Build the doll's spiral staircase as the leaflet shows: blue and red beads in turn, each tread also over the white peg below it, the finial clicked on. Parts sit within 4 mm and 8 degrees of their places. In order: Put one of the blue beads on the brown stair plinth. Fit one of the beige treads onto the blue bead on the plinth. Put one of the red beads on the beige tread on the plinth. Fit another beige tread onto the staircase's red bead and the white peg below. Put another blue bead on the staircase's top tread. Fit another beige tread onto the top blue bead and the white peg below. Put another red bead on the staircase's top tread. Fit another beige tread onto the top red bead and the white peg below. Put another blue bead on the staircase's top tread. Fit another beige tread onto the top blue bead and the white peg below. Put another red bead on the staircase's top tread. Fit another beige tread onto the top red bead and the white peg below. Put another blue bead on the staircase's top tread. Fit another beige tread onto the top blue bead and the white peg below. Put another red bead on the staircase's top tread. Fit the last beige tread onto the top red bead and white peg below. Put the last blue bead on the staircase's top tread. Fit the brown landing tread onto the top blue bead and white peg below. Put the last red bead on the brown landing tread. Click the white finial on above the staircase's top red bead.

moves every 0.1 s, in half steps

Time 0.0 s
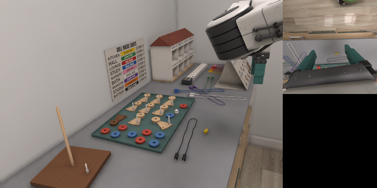C522 R600569431500600500463500407094e550518365

hold
B502498499
B506493497
B511486495
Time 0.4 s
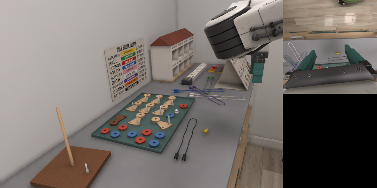C522 R600569434500600500463500407094e549518368

B516480493
B521474491
B526468489
B530463487
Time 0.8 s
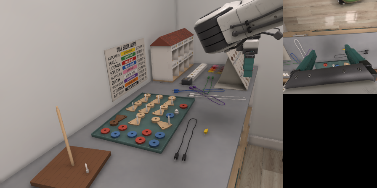C522 R600569452500600500460500408094e548518386

B533459485
B535456484
B536455484
B537454484
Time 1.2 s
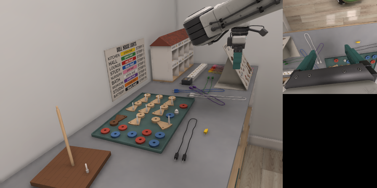C522 R602569477500600500456500410094e547518416

B537454484
B535456485
B532460486
B529464487
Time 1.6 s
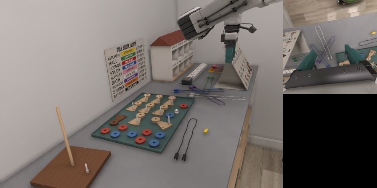C522 R605569507500600500451500413094e547518446

B526468488
B522473490
B517479493
B511486495
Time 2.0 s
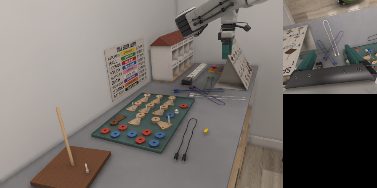C522 R607569523500600500449500414094e548518465

B505494497
R501498498
hold
hold
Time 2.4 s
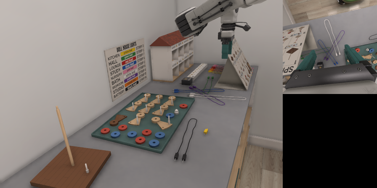C522 R608569524500600500449500414094e548518467

R500502500
R500508500e500510500
R500522500e500522500
R501536498e500536500
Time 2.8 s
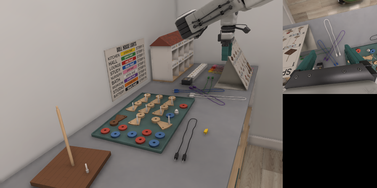C522 R608572524500600500449500414094e548520467

R501546498e501544498
R500550500e501546498
R499544502e500542500
R500542500e500544500
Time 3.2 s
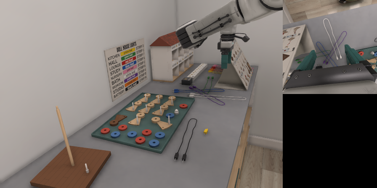C522 R608583524500600500449500414094e548530467

R500540500e500542500
R501540498e500540500
R500538500e500540500
R500540500e500540500
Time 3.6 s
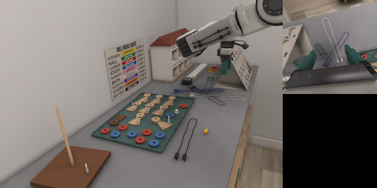C522 R608592524500600500449500414094e548539467

R500538500e500540500
R500538500e500540500
R500536500e500538500
R501530498e499534502
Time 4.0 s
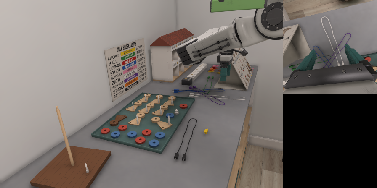C522 R608599524500600500449500414094e548547467

R501516498e498524503
hold
hold
hold
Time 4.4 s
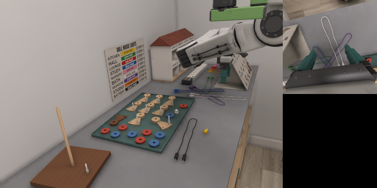C522 R608601523500600500449500414094e548550467

hold
hold
hold
R498498503499496497500
R493492508498492492500
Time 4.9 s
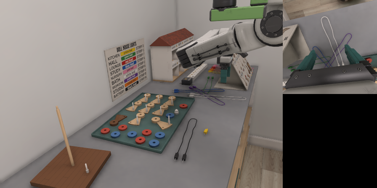C522 R608601523500600500449500414094e548550467

R487486511497486486500e492518486
R480482514496480479500e490528478
R472480516495474474500e486532473
R459476518492470470500e485536470
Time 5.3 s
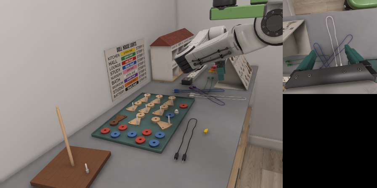C522 R604598527516599498463504407094e545555463

R448474518493466465500e484542465
R436472518493462461500e482544459
R422474514492460455500e485548454
R409480508491458453500e488550451
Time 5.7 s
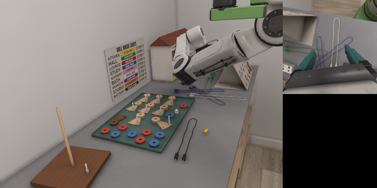C522 R590592530544590500491505401094e542564455

R400486501491456453500e490550447
R394492490493456454500e491550445
R390498481495458453500e494548443
R390506474495460453500e500546446
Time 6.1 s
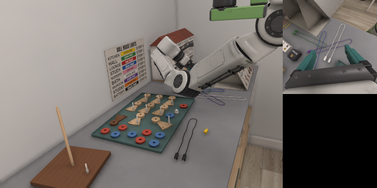C522 R567590529571569515524496403094e540575443

R395512465496462456500e503542448
R402516460496464460500e505538452
R413516458498468464500e508532456
R429518460500472469500e506528462
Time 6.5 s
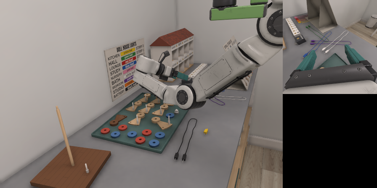C522 R545593520582545534546483413094e541583433

R444516464500478477500e507524469
R458512473500484484500e505516480
R474508482500490488500
R489504491
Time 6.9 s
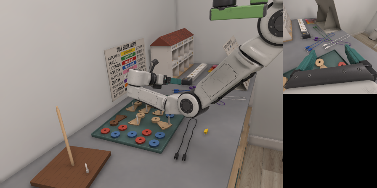C522 R536596514583534545554476419094e542587427

hold
R500500500
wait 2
R501498503
R500496507503498502500
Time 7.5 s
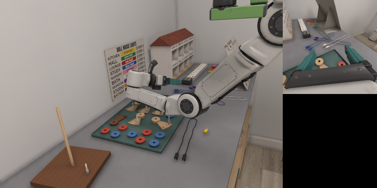C522 R535596514583533545554476419094e542587427

R501496517508498507500
R502494527513496510500
R503490539517494515500e513502517
R501486549522492518500e519502523
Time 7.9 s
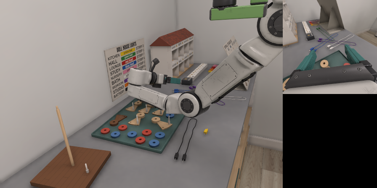C522 R536595519580535549557485419094e543587429

R502482559524492522500e521500527
R501478566529490526500e523500528
R500476574534488529500e528500528
R498472578536484533500e532502528
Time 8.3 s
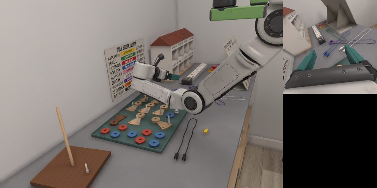C522 R536590534568537563563515424094e548587436

R494468580537482536500e537502531
R491464581538482541500e541502534
R488462579539480544500e546502532
R484460574537476548500e552502531
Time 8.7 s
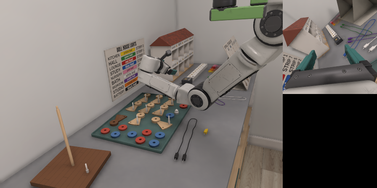C522 R534583551548533581561553441094e556587443

R480460569536472549500e555504528
R475460562534470553500e558504528
R469462549528468554500e562504525
R463466539524466554500e564502522
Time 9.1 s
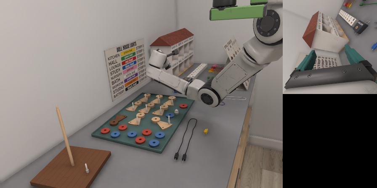C522 R529574565519525595543585469094e568587449

R460474528519464553500e566504518
R460480513513462552500e568504515
R458488500507460551500e568504510
R458498489503460550500e568502508
